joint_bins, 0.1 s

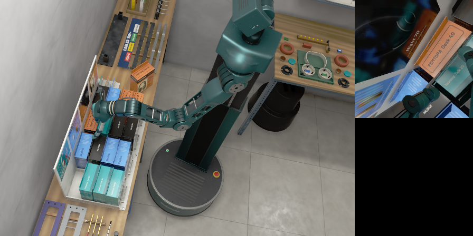R joints 54 22 106 -22 -59 -162, 361 -487 236, 15 -51 -85, -24 81 -53, 117, tips 0 35 135, 72 41 152, -71 41 152. Torso joints 796. Base. Camera 990 2 1594, -52 -9 -85, -41 90 15

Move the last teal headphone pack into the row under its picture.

134 122 134 135 129 123 202 128 128 128 128 128 128 128 128 128 128 128 128 128
